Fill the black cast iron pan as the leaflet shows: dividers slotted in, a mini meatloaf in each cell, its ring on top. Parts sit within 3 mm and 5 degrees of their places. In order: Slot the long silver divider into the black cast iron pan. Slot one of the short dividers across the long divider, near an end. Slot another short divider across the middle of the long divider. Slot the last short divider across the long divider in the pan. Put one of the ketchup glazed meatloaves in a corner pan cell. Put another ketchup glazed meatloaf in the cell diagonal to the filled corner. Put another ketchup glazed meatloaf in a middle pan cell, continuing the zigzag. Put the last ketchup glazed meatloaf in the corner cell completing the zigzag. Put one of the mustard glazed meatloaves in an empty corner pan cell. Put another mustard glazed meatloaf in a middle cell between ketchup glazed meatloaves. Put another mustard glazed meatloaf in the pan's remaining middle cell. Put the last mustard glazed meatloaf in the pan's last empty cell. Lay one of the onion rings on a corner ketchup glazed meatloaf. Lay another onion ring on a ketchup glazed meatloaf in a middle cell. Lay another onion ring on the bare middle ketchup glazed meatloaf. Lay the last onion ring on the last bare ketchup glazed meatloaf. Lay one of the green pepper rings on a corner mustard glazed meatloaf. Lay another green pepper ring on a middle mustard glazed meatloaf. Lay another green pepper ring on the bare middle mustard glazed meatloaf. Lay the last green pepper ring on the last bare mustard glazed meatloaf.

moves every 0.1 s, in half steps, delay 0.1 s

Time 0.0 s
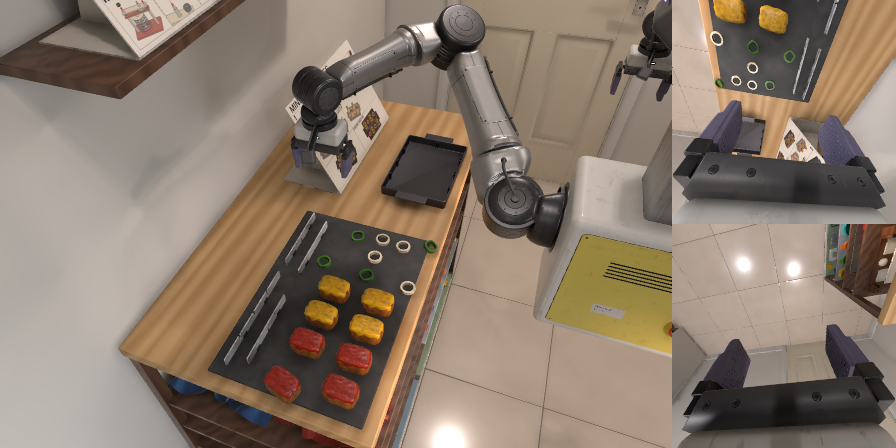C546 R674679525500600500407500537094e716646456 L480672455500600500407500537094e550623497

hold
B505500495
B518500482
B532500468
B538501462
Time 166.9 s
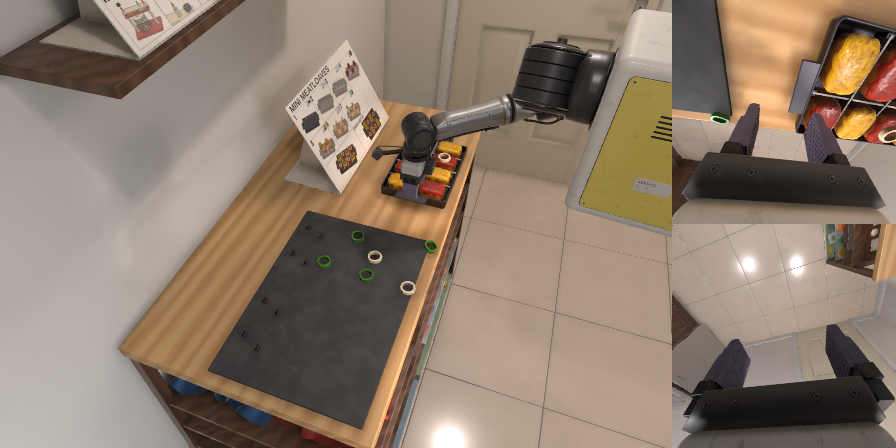C546 R694624533500600500412500547094e729591460 L534729497500600500539500592056e614667506

L442500410
L442504410
L442506410
L443512412
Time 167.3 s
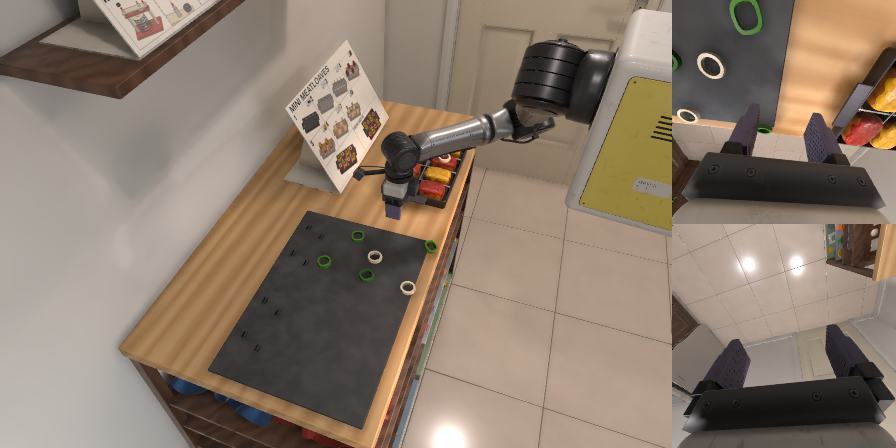C546 R694624533500600500412500547094e729591460 L522729478500600500539500592056e599678502

L446522417
L455534431
L465540448
L480542471
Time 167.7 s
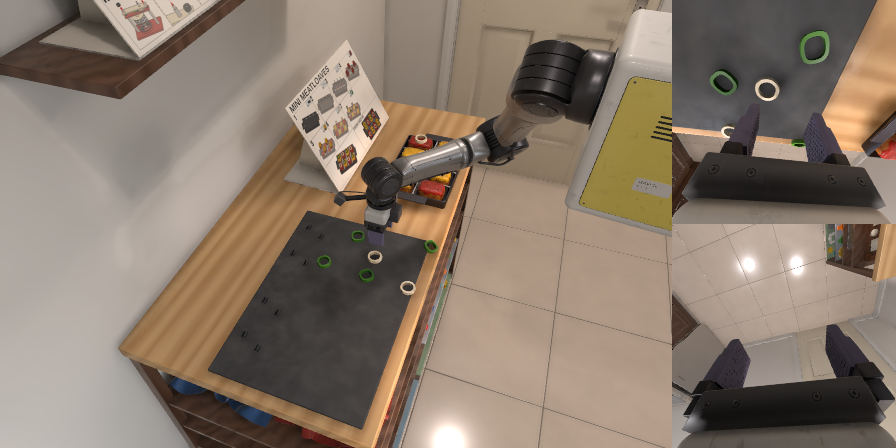C546 R694624533500600500412500547094e729591460 L510734460500600500539500592056e585688494

L491540485
L499530496
L500516498
hold
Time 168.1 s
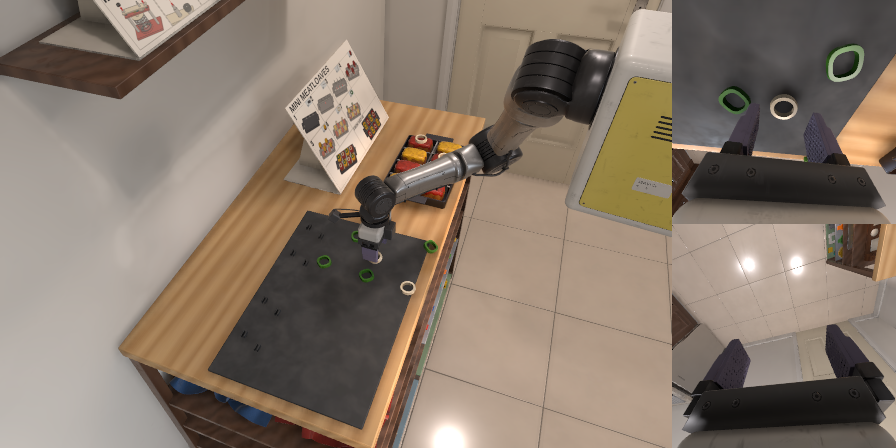C546 R694624533500600500412500547094e729591460 L508742456500600500539500592056e582691490

hold
hold
L500514502500500500494
L500528502
L502532500
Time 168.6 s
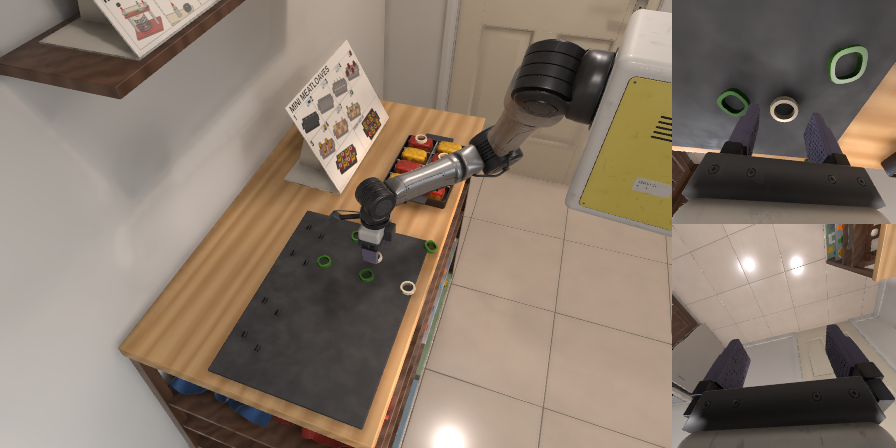C546 R694624533500600500412500547094e729591460 L507743456500600500539500592056e582691490

L502526500
L500514500
hold
hold
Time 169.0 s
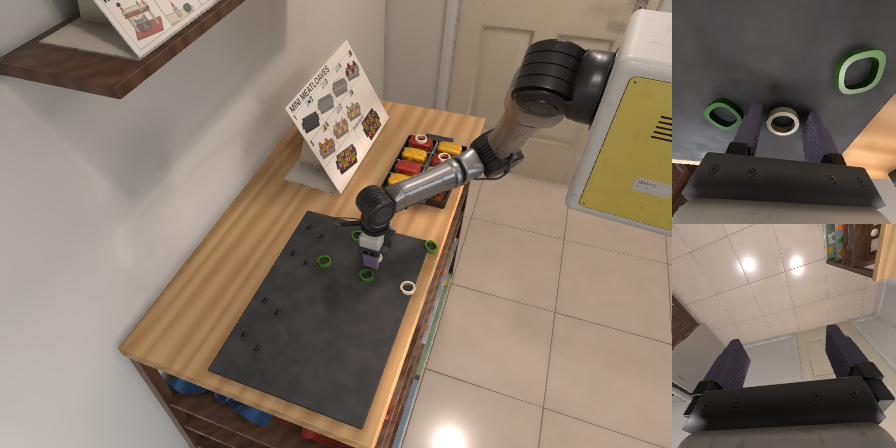C546 R694624533500600500412500547094e729591460 L508749456500600500539500592050e582692488

L500500500500500500482
hold
hold
hold
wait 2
